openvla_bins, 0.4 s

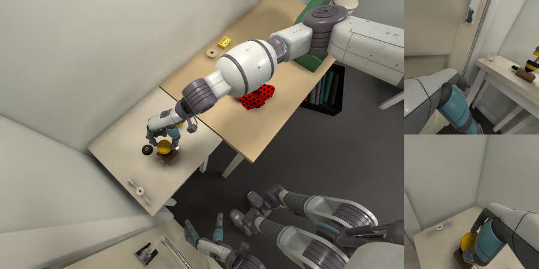R -145 36 703, -9 68 72, -98 -18 4, 30, tips 21 23 153, 22 90 155, 9 56 79. L 9 364 793, -16 -47 87, 97 -21 7, 119, tips 21 14 152, 30 -130 154, 6 -130 154. Base. Camera 1611, 2 -36 -93

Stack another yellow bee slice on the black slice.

127 135 147 128 128 128 77 128 123 128 127 133 128 128 128 129 128 128 128 128 128 128 255 128 128 128 128 128 128 128 128 128 128 128 128
